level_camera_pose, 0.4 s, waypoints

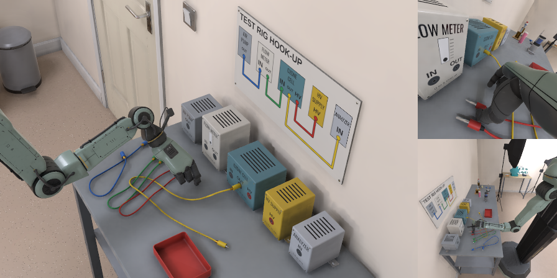R -63 1344 1321, 19 97 18, 68 0 -73, 45, tips 20 12 148, 20 100 148, 8 52 89, -13 48 79. Base. Camera 1366, 0 67 74, 100 -1 0
R484836580519597518568500427045t500500500i500500500m500500500r500500500 B500500500

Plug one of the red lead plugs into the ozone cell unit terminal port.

R485838579520597517566500425039t500505492i500496492m500500501r500500501
